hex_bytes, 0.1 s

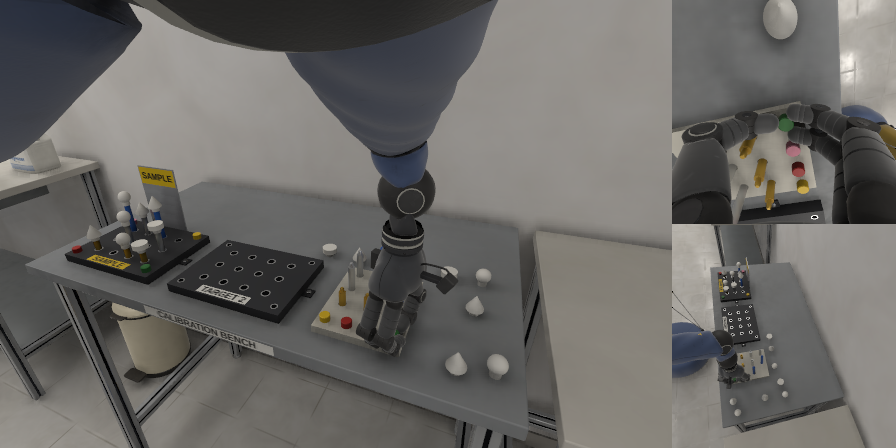R 89 445 455, -1 100 0, -64 0 -77, 9, tips 0 -18 159, 15 12 160, -15 16 160. Base. Camera 462, -1 45 89, 100 2 0

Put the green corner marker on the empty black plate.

8007FF79B800800800F5B800800800800800800800800800800800800
